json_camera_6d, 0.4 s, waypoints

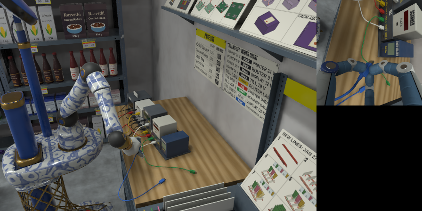R -99 229 1283, 30 35 89, 93 -31 -19, 8, tips 0 -15 133, 7 5 130, -11 7 133. Base. Camera 1790, -2 -89 -46
{"arm": {"position": [-0.099, 0.229, 1.283], "rotation": [-0.214, -0.884, 0.416, 0.931, -0.314, -0.187], "gripper": 0.008, "thumb": [0.000, -0.015, 0.133], "index": [0.007, 0.005, 0.130], "middle": [-0.011, 0.007, 0.133]}, "base": [0.000, 0.000, 0.000]}

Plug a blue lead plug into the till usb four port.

{"arm": {"position": [-0.104, 0.234, 1.296], "rotation": [-0.243, -0.875, 0.418, 0.930, -0.333, -0.157], "gripper": 0.000, "thumb": [0.000, -0.012, 0.131], "index": [0.008, 0.004, 0.131], "middle": [-0.009, 0.003, 0.131]}, "base": [0.000, 0.000, 0.000]}
